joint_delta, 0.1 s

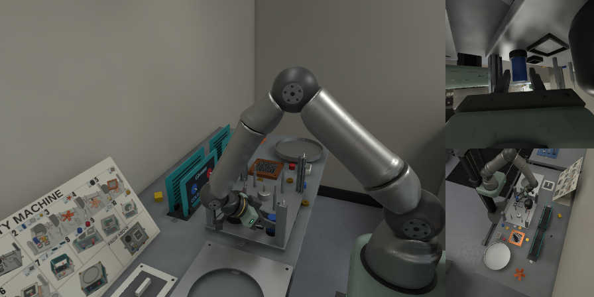R joints -1 41 8 112 -30 79 -11, 378 -53 68, -60 -52 -61, 65 -76 1, 41. Torso joints 511. Base. Camera 188 627 671, 41 -80 -44, -90 -43 -5

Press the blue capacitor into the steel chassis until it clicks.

R500493501502501503497500 B500500500
